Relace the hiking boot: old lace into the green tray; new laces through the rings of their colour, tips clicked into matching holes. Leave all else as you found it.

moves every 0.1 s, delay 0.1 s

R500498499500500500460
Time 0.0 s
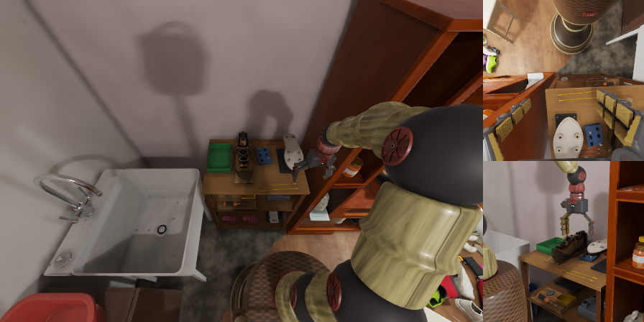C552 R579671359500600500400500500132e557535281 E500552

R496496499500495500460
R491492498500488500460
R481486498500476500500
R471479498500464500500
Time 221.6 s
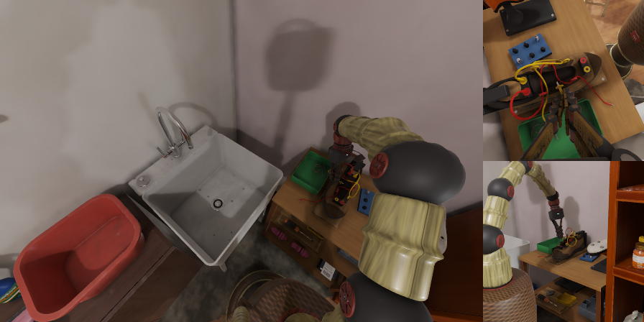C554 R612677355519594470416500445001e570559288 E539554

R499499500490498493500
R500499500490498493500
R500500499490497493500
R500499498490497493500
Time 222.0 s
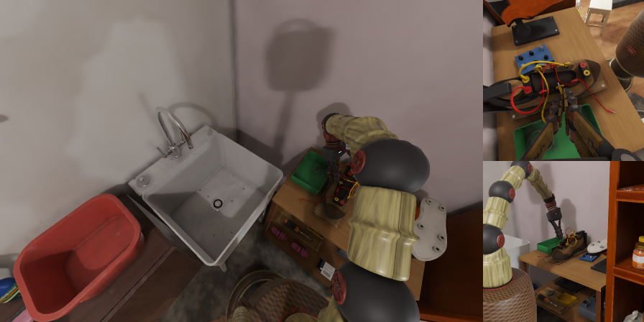C554 R612677356529586458418500443001e568565295 E539554

R500499498490498492500
R500500498491498492500
R501500499491497493500
R501500498491497493500
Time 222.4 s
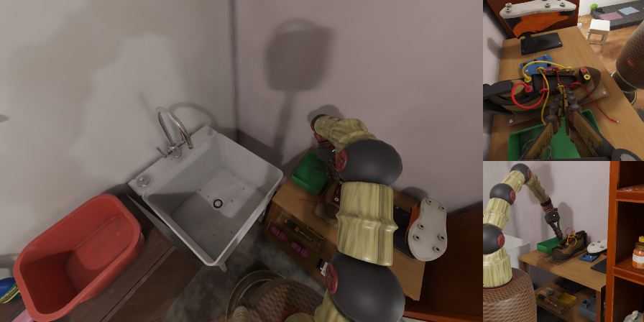C554 R612678356539576448420500440001e565572301 E539554

R501499498490498492500
R501500498490499492500
R501500498491499492500
R501500497491499492500
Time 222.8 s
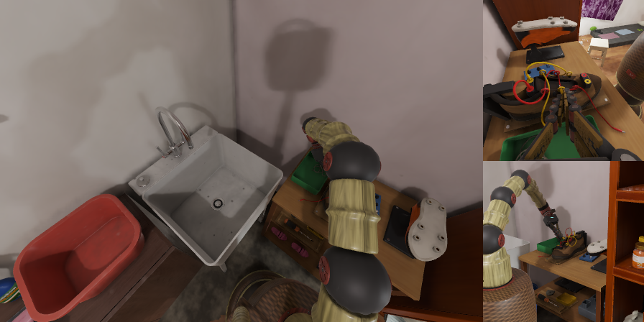C554 R612678355548563439422500438001e563580307 E539554

R502499497491499493500
R502498497492499494500
R503497497495499496500
R503496497
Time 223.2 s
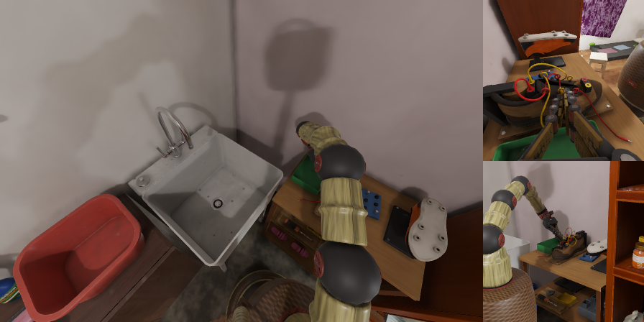C554 R613679355554551433422500437001e561588311 E539554

R503496497500500499500
R500498498500500500500
R500498498
hold
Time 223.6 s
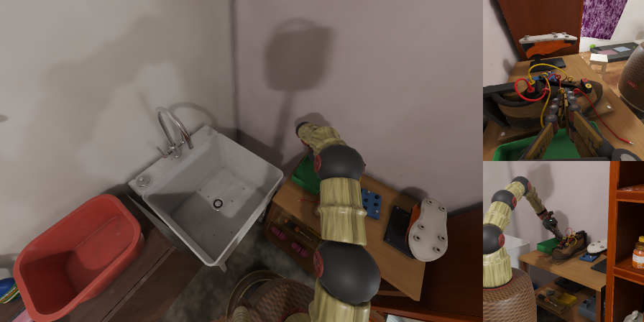C554 R613679355554550433423499437001e561588312 E539554

hold
hold
hold
R500498498
hold
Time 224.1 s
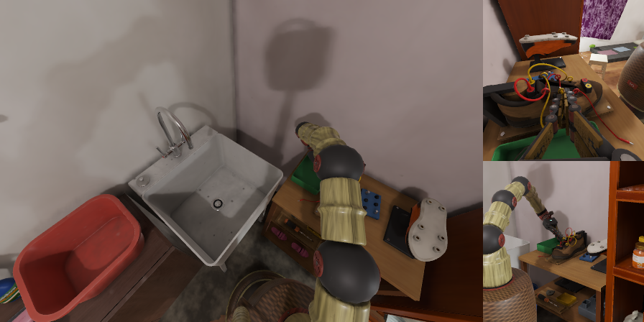C554 R613679355554550433423499437001e561589312 E539554

hold
hold
R500498498500500500511
hold
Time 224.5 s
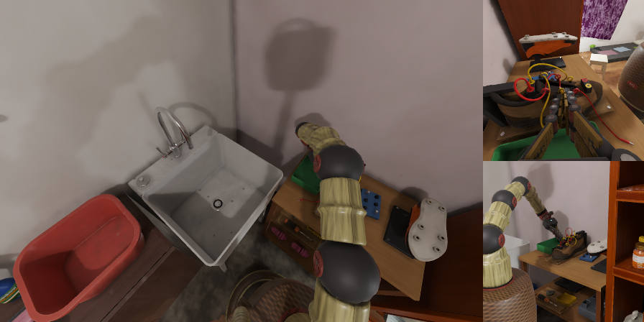C554 R613679355554550433423499437001e561589312 E539554

hold
hold
hold
hold
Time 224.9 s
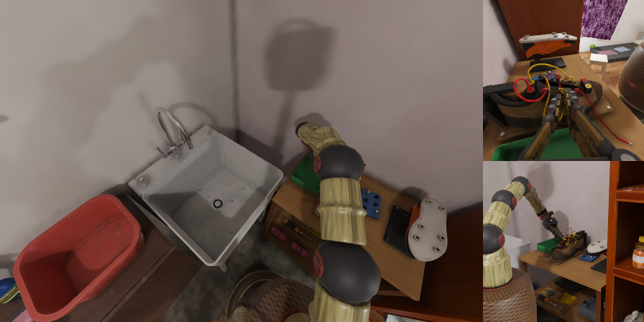C554 R613679355554550433423499437012e561589312 E539554

R500499499500500500504
R499496500
R498493501
R497489503501501500500
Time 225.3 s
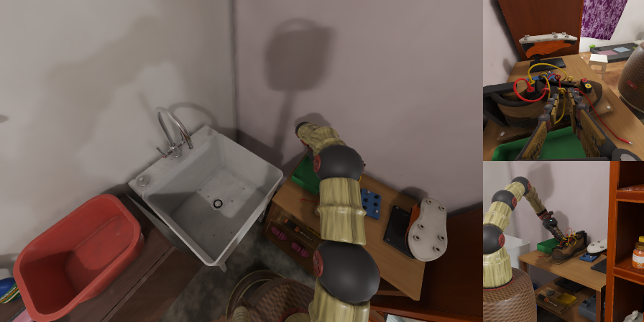C554 R613678355554550433423499437020e561589312 E539554

R496486504502501500500
R497484503505504503500
R498484501509508506500
R502484498514512510500
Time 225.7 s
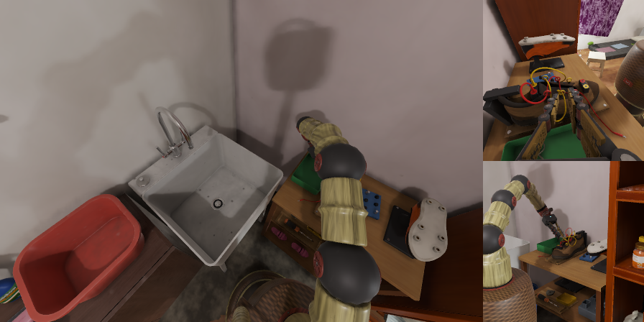C554 R611673357550555433420500440020e561586311 E539554

R504485496519515512500
R505486494522518512500
R505486493524519511500
R504487493525518510500
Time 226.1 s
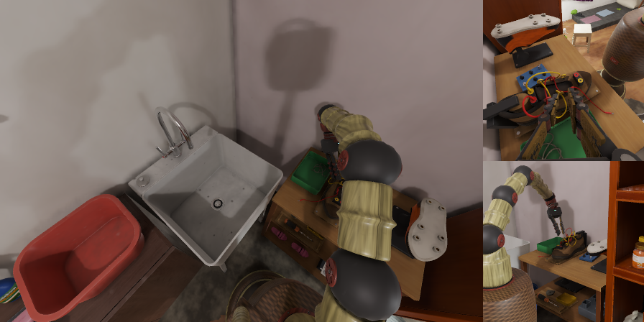C554 R612668356526578443409501459020e568575303 E539554

R503487493525518508500
R503489493524521506500
R504490493522526505500
R506493492518535504500
